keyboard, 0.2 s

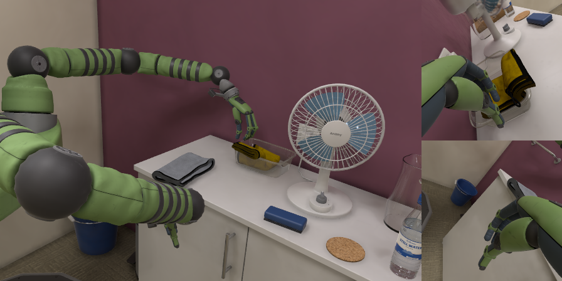R -57 667 894, 6 97 24, -35 -21 91, 30, tips 15 18 147, 23 64 144, 6 63 143. L 158 535 1374, 11 99 -9, -77 14 62, 25, tips 15 -21 147, 23 -61 144, 6 -61 144. Camera 1429, 3 38 93, 100 -7 0

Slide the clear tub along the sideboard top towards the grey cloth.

R> x1 L> a7 f16 w5 x8 thumb 0 -4 0 index 0 3 0 middle 0 5 0
